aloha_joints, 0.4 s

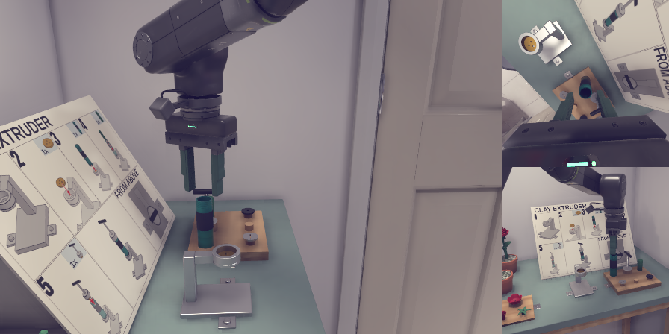R joints 6 60 49 0 71 74, 723 -133 131, 0 0 -100, 99 17 0, 44. Torso joints 482. Camera 297 324 367, 55 -77 -31, -81 -58 0
[0.103, 1.048, 0.855, 0.003, 1.241, 1.294, 0.40, 0.482]

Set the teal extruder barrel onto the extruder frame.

[0.103, 1.069, 0.861, 0.003, 1.213, 1.294, 0.40, 0.482]
